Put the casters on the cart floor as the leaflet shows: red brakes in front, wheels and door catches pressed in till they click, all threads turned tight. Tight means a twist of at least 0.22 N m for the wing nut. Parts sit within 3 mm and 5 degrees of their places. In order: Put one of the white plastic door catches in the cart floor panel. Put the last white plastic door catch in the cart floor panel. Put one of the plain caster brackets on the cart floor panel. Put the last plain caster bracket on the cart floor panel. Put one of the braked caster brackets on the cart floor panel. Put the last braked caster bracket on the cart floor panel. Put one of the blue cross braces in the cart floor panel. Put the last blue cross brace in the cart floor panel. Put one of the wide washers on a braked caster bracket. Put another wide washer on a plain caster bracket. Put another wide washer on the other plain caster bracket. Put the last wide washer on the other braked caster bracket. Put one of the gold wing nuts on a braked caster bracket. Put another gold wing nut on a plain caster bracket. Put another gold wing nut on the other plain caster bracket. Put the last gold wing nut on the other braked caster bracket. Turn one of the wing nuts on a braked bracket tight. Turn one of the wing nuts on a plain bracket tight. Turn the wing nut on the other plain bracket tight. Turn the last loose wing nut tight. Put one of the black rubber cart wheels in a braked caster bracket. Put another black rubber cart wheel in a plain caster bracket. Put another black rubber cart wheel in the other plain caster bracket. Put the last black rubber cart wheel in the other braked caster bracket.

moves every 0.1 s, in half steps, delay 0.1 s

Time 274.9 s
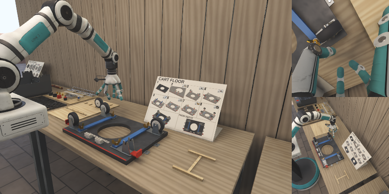C516 R445582539500600499560501580043t500470646i612464630m517524647r483524647l387463629e409469458

R410500588
R410502588
R412502587
R426506576
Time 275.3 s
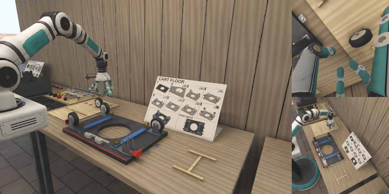C516 R425582559500600499560501580043t500470646i612464630m517524647r483524647l387463629e400479468

R444512557
R471518529
R491518507
R501512498
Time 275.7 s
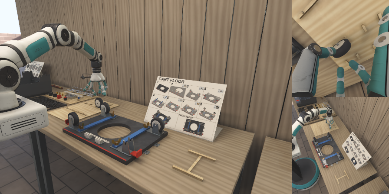C516 R415585570500600499560500580043t500470646i612464630m517524647r483524647l387463629e395490475

R502504496
hold
hold
hold
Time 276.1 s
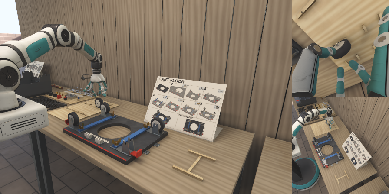C516 R415586570500600500560500580043t500470646i612464630m517524647r483524647l387463629e395490475

hold
hold
R502500496
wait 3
R501520498
R503540499502500501500
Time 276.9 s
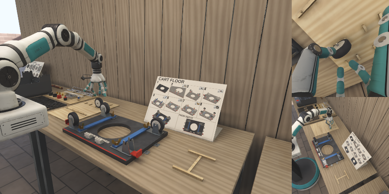C516 R415586570500600500560500580043t500470646i612464630m517524647r483524647l387463629e395490475

R503546499
R502540496
R501524498
R501508498
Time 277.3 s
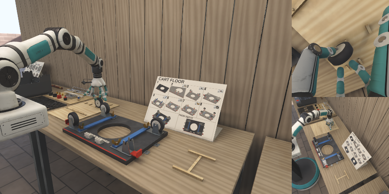C516 R415595570500600500560500580043t500470646i612464630m517524647r483524647l387463629e396494477

hold
hold
Rt500503500i501500499m498497500r502497500
Rt500506500m496494500r504494500
Rt500509500m494492500r506492500
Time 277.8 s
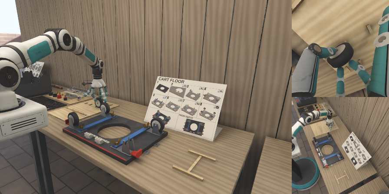C516 R416596570500600500560500580041t500472646i612464630m517523647r483523647l387463629e396495477

Rt500511500m493491500r506491500
Rt500503499m498497499r502497499l501500501
Rt500513492i499500500m492489493r508489493l504501503
Rt500525483i497501503m486481485r513481486l506502505
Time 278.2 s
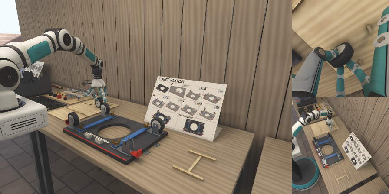C516 R416596570500600500560500580025t500479647i611464631m512517647r488517647l387463629e396495477

Rt500531477i495502504m483476480r516477481l506502505
Rt500529479i495502504m485477482r515478483l506502505
Rt500529479i495502504r514478483l506502505
Ri494502504m487476482l506502505
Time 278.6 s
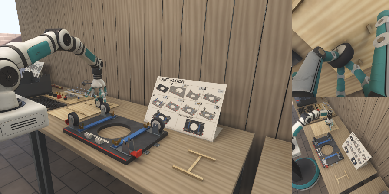C516 R416596570500600500560500580020t500482645i605466636m509515645r491515645l395466635e396495477

Ri494502504r513477483l506502504
Ri495501503l506502504
R500492496i494501503l506502504
R500480496i495501503l506502504
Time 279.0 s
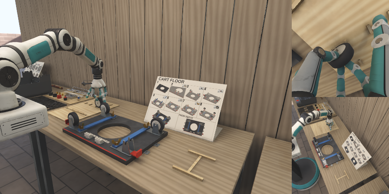C516 R416596570500600500560500580020t500482645i598468641m509515645r491515645l402468640e396495477

R512466486i495502503m487476482
R535454467i495502502r512477483l502501501
R563454446
R584466426
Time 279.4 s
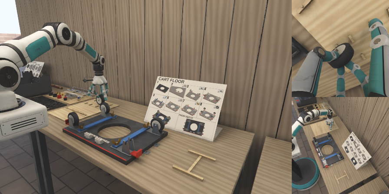C516 R421588565500600501560500580020t500481645i592470644m509515645r491515645l407470644e397489474

R595476416i498501501m488475482l501500500
R598480413
R598484413l502501501
R599488411l503501501
